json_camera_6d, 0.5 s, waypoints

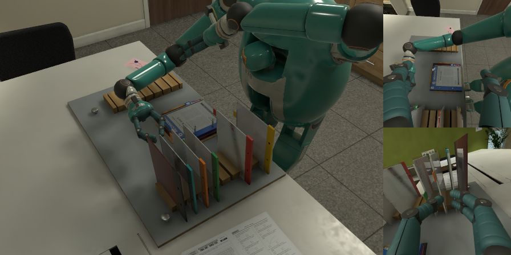R -114 25 1166, 55 69 -47, -83 50 -24, 12, tips 0 -15 146, 12 14 146, -12 14 146. L 34 -252 1115, -38 12 92, 84 -36 40, 126, tips 0 75 145, 12 -74 147, -12 -74 147. Base. Camera 947, 0 -74 -67
{"right": {"position": [-0.114, 0.025, 1.166], "rotation": [-0.071, -0.523, -0.849, -0.835, 0.497, -0.237], "gripper": 0.012, "thumb": [0.000, -0.015, 0.146], "index": [0.012, 0.014, 0.146], "middle": [-0.012, 0.014, 0.146]}, "left": {"position": [0.034, -0.252, 1.115], "rotation": [-0.379, -0.924, -0.038, 0.843, -0.362, 0.399], "gripper": 0.126, "thumb": [0.000, 0.075, 0.145], "index": [0.012, -0.074, 0.147], "middle": [-0.012, -0.074, 0.147]}, "base": [0.000, 0.000, 0.000]}

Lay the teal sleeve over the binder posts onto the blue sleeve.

{"right": {"position": [-0.113, 0.054, 1.141], "rotation": [0.022, -0.605, -0.796, -0.833, 0.429, -0.349], "gripper": 0.012, "thumb": [0.000, -0.015, 0.145], "index": [0.012, 0.013, 0.146], "middle": [-0.012, 0.014, 0.146]}, "left": {"position": [0.034, -0.252, 1.115], "rotation": [-0.379, -0.925, -0.039, 0.843, -0.362, 0.398], "gripper": 0.126, "thumb": [0.000, 0.075, 0.145], "index": [0.012, -0.074, 0.147], "middle": [-0.012, -0.074, 0.147]}, "base": [0.000, 0.000, 0.000]}
